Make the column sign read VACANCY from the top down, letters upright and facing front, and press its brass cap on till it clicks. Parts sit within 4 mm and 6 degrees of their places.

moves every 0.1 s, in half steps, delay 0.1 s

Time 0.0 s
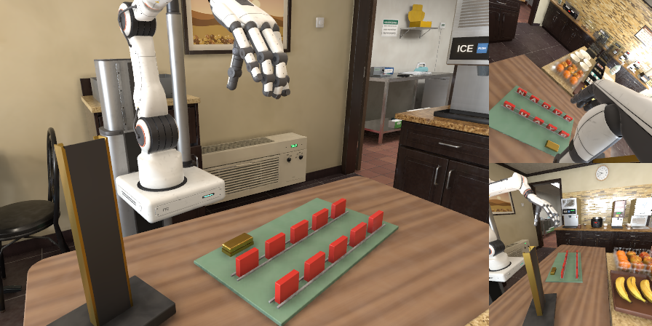C519 R508521436500600500563501422136t521485675i530648677m506649678r482650673l460647646e419479536

hold
R498498499
Ri501500500m501500500r500485502l500497502
Ri503500500m502500500r501441491l502469509
R499500502i503500500m503500500r502417458l509424494
Rr503432425l510415454
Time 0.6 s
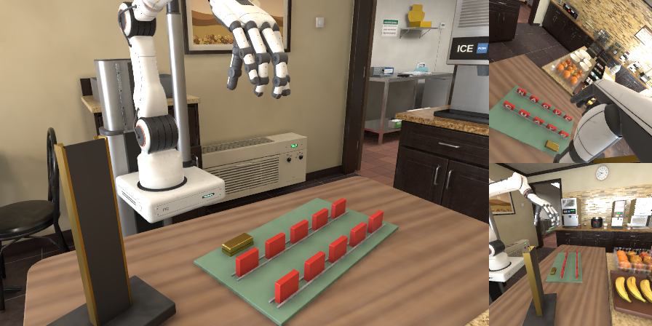C519 R508521436499600500563501422136t521485675i533648677m508649678r483586659l464606654e419479536

Rr502471436l506448436
Rr501495468l501487452
Rl500502483
Ri501498501r501500497l501502492
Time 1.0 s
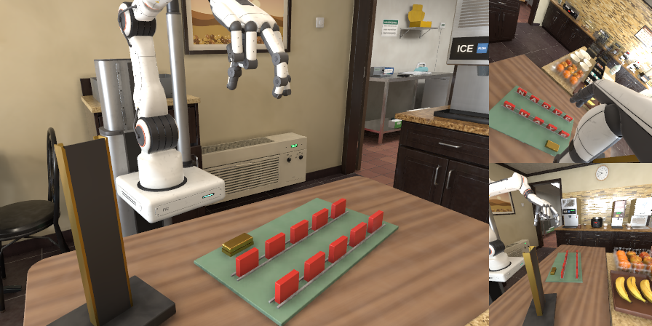C519 R508521436499600500563501422136t521484675i533648677m509649678r485557596l469554590e418479536

R500508491t500506501i501491501m500494500
R505522480t500511502i500486501m500488500
R509542468t500512501i500489500m500488500
R510558462500498500500t500512500i500490500m500488500
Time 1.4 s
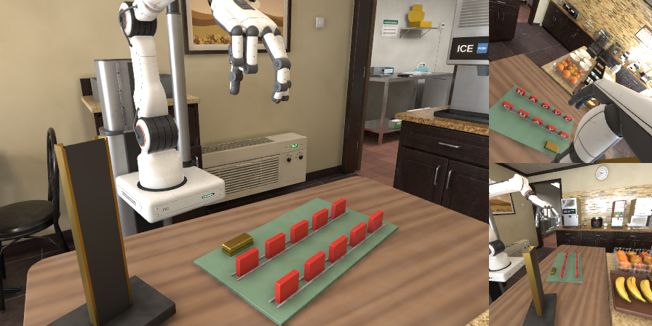C519 R509526432499600500563501422120t521495677i533634678m509638678r486557594l470556585e421478534

R512568459500496500500t500510500i500489500m500488500
R512574459t500511500i500489500m500488500
R511576460498498499500t500511500i500490500m500488500
R510574462499496497500t500510500i500489500m500488500
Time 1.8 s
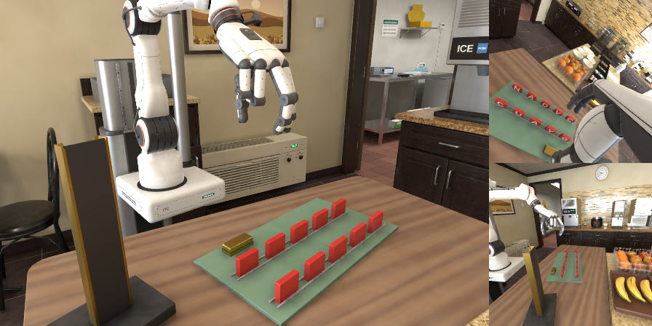C519 R511539424499600501565502424095t522507677i534622678m509625678r486557594l470556585e424478530

R510576462t500510500i500489500m500488500
R509576464498498499500t500510500i500489500m500488500
R510578466497496498500t500510500i500488500m500488500
R510578466t500510500i500487500m500488500
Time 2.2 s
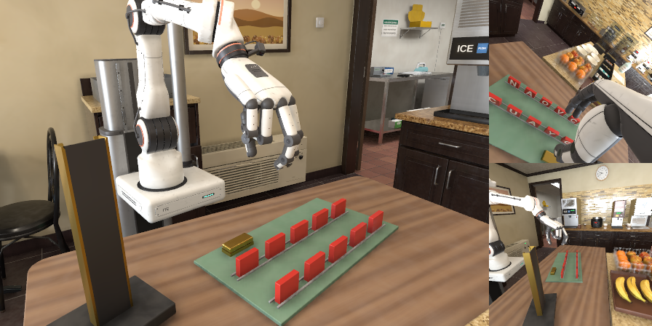C519 R514558416499600501567501426064t521522677i534606678m509607678r486557594l470556585e431478521

R508580465498498499500t500510500i500488500m500488500
R507578467498498499500t500510500i500494500m500495500
R508576470498496499500t500511500i500496500m500495500
R507576472t500503499i500496499m500497499
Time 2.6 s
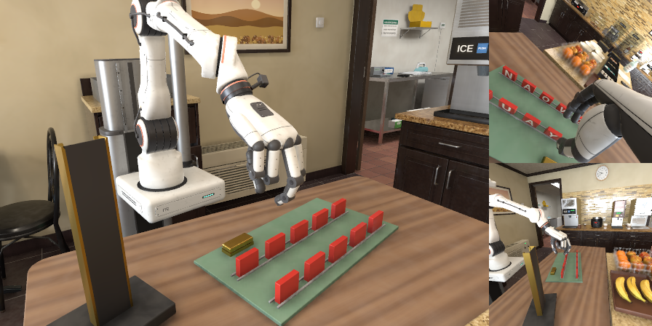C519 R516575408499600501569501427040t522534677i534595678m509596678r486557594l470556585e437479511

R505564480t501512497i499492498m500490498r499501497l500500497
R502548488t500501500i500499500m501500500r499500500l500500499
R501528494t500508499i500498500m500498500r500500499l500500499
Rt499497501i501504501m500504501r500500502l500500502
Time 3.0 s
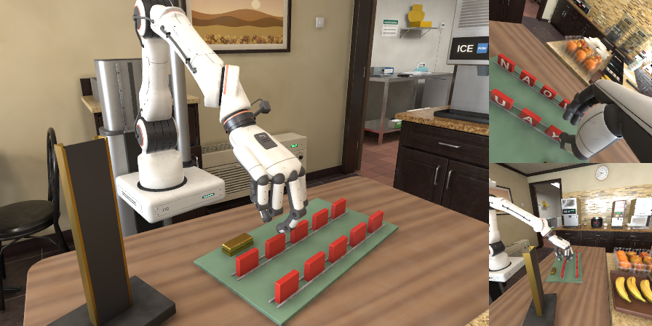C519 R517586405499600501569501428029t522541676i533591678m509592677r486557593l470556583e440480505

R499500502498498499500t499498501
hold
R497498501i500501500l501500500
hold
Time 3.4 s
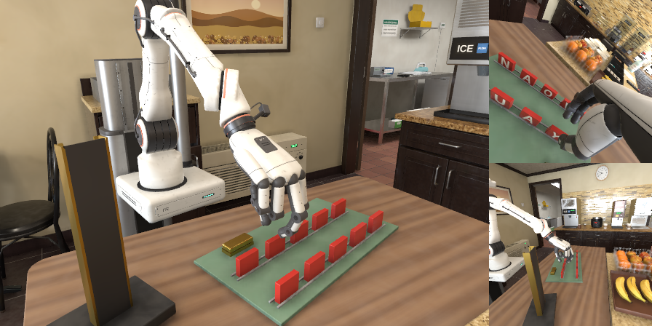C519 R517587405500600500570500428034t521539677i534593678m509594678r486557594l469556585e440480505

R499506502
R500518504t500502500i500499500
R499528506t500506500i500495500m500495500
R497530505t500506500
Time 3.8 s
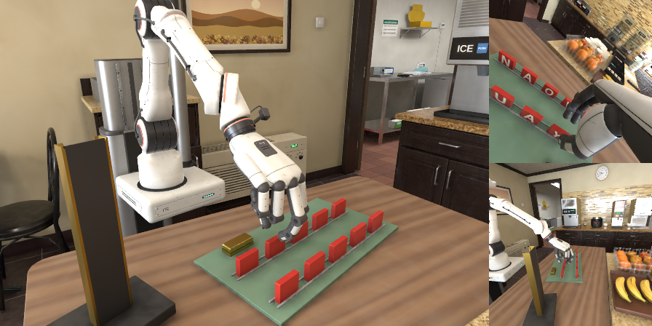C519 R517590405500600500570501428030t521541677i534592678m509593678r486557594l470556585e441481504

R497528505t500506500i500495500m500495500
R498526503t500505500i500495500m500495500
R499518502t500505500i500495500m500495500
Rt500505500i500494500m500495500
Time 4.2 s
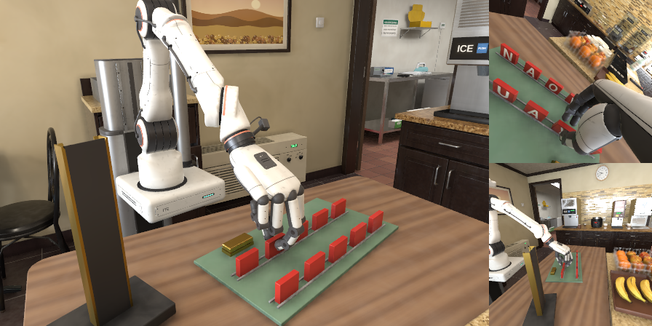C519 R517596406500600500570501428016t521548677i534585678m509586678r486557594l470556585e442481502

Rt500505500i500494500m500495500
R497498501t500505500i500494500m500495500
Rt500500499i500499500m500495500
Rt500505498i499497499m500499499
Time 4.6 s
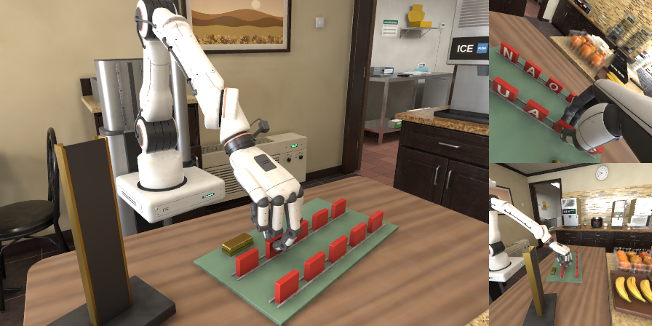C519 R517596406500600500570500428009t521550678i534580679m509581679r486557594l470556585e442481502

R499500502t501510497i499496498m500498498r500500497l500500497
Rt501516496i498494498m500497498r500500496l501500496
R499494502i498493498m500495498r500500496
R497476501r500500496l501501496
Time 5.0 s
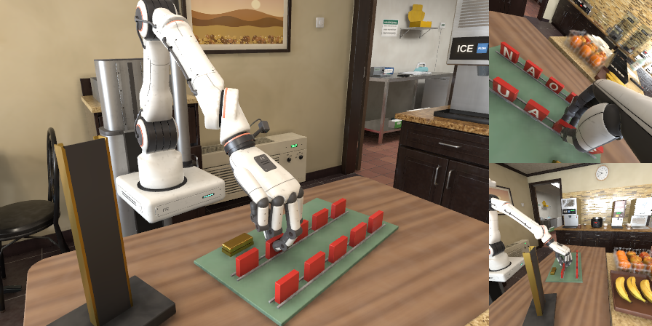C519 R517596406500600500570500428007t521553677i534581679m509582678r486557590l470556581e442481503

R493454496t502512496i499492497m499494497r500500496
R483430490r500501496l501501497
R472412484500498500500r500501496l500501497
R461400476498496499500
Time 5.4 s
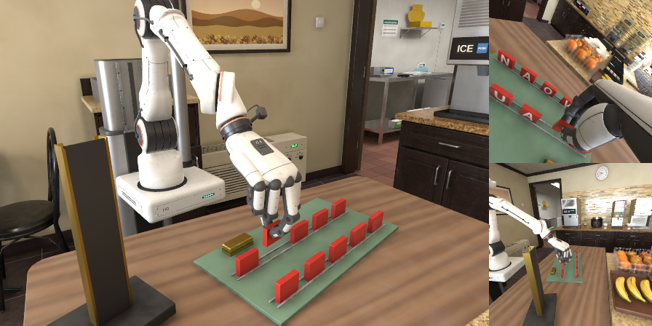C519 R514583404500600500570500429007t521552677i534580678m509581678r486558585l470557577e438480507

R454402472498496499500i498494498r500501496l500501497
R451404470500496500500
R449406469500496500500r499501497l500501497
R446408465500496500500
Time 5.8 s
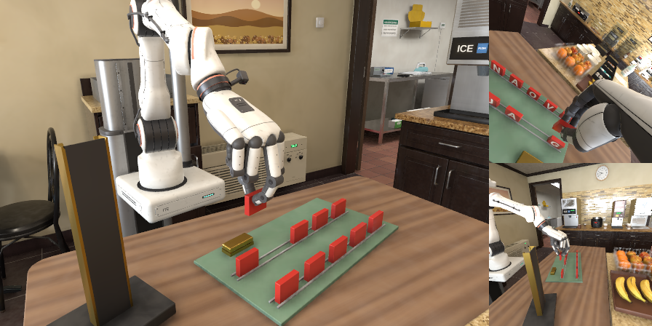C519 R504562397501600499572498431007t521552677i533580678m509581678r486558581l469558574e434479510

R446410465500496500500i499493498r499502498
R445412464500496500500
R440412464500496500500
R437416462
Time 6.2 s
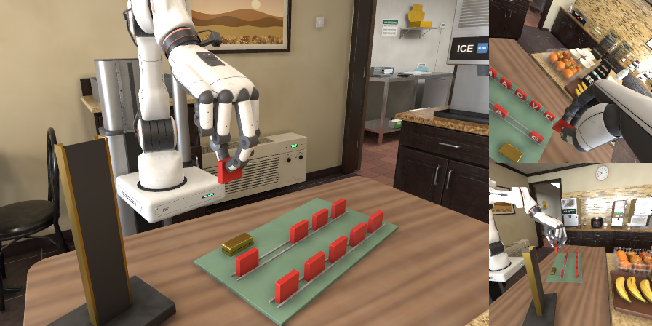C519 R492543389502600498574498433007t521552677i534580679m509581678r485560580l469559572e433479508

R436418459500496500500
R434422458
R432426457500496500500
R432430454
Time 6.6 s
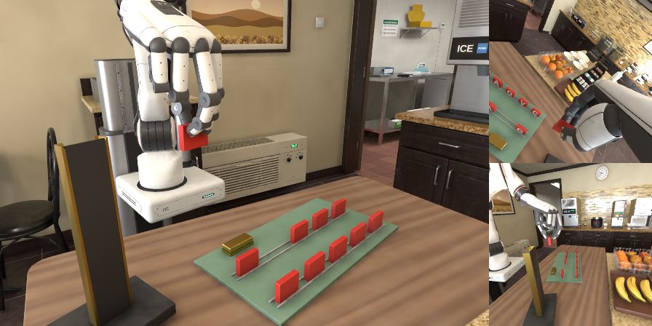C519 R478526380502600498576497435007t521552677i534580679m509581678r485560580l469559572e432481500

R425436450500496500500
R419446447
R416460445500498500500
R419484447500498500500
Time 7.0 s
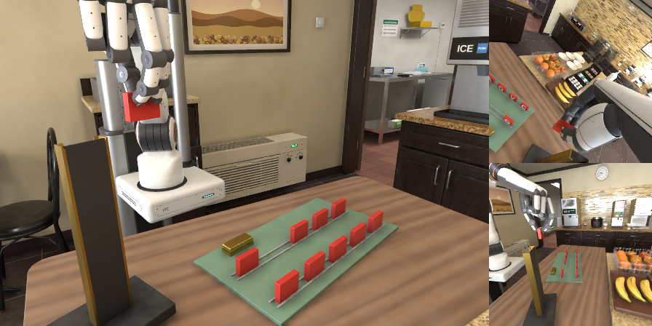C519 R462514369503600498577496437007t521552677i534580679m509581678r485560580l469559572e429487484

R422504451500498500500
R438518460500498500500
R459522475
R481514489
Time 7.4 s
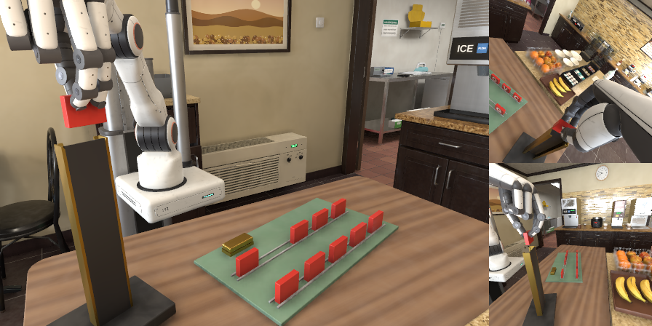C519 R449516360504600498578496438007t521552677i534580679m509581678r485560580l469559572e425493474

hold
hold
hold
hold
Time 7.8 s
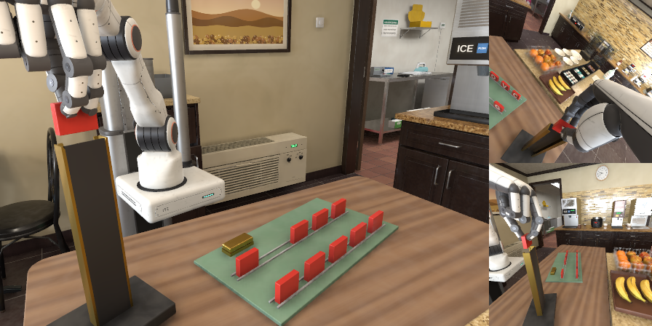C519 R448517359503600498578496438007t521552677i534580679m509581678r485560580l469559572e424494472

hold
R502496505
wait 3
R499500502
R501504503500502500500
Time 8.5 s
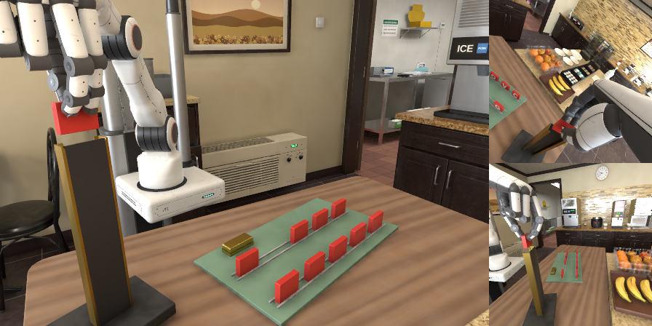C519 R448517360503600498578496438007t521552677i534580679m509581678r485560580l469559572e424494473

R501508503501504498500
R501508503503506499500
R499508502502506501500
R501508503500504500500
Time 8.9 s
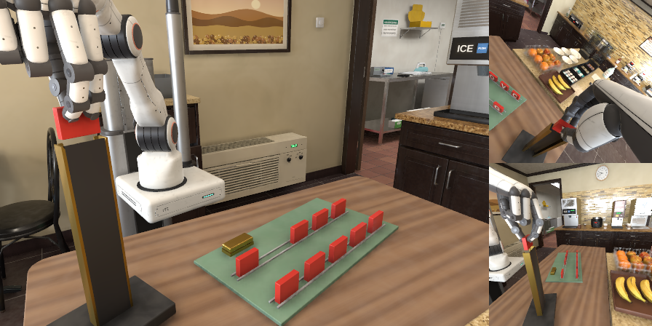C519 R448519359503600499576497435007t521552677i534580679m509581678r485560580l469559572e424493474

R501508503
R499508502
R501508503
R500508504t501512496i499492497m500495498r500501499
